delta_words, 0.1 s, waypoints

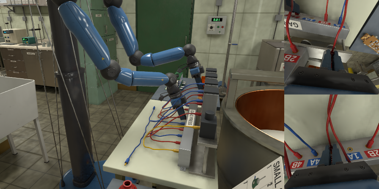R 226 529 995, 36 93 -11, 30 0 95, 11. L 346 399 1130, 36 93 -12, 30 0 95, 11. Base. Camera 584, 0 37 93, 100 0 0

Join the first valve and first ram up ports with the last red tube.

R left 2 tipright 1 open 16 L tipright 2 open 16 B503500499
